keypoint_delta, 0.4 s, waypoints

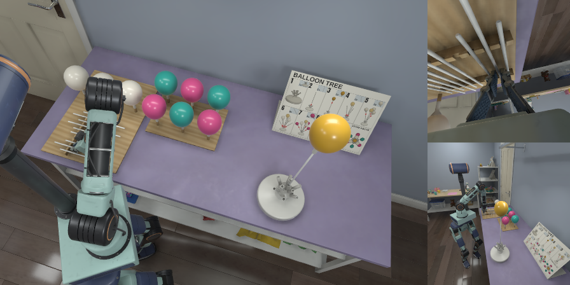R -543 1186 624, -64 74 20, -29 1 -96, 10. Base. Camera 1225, 4 87 49, 100 -5 0

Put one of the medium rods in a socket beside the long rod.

R500500499498500492503500511
